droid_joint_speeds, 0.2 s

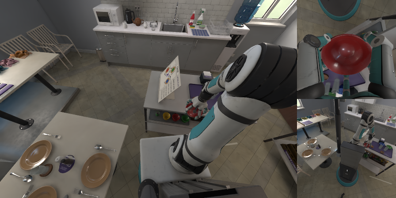R joints 34 9 134 0 37 -27, 365 -208 269, 0 0 -100, 99 -13 0, 114, tips 0 -68 147, 62 -21 147, 38 51 147, -38 50 147, -59 -21 147. Torso joints 751. Base. Head -5 54. Camera 14 181 947, 59 -5 -81, -9 -100 0

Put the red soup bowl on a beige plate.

[0.00, 0.01, -0.01, 0.00, 0.00, 0.01, 0.37, 0.000, 0.000, 0.000, 0.000, 0.000, 0.000, 0.000, 0.000, 0.000, 0.000, 0.000, 0.000, 0.000, 0.000, 0.000, 0.000, -0.165, 0.116, 0.16, 0.00, 0.00]
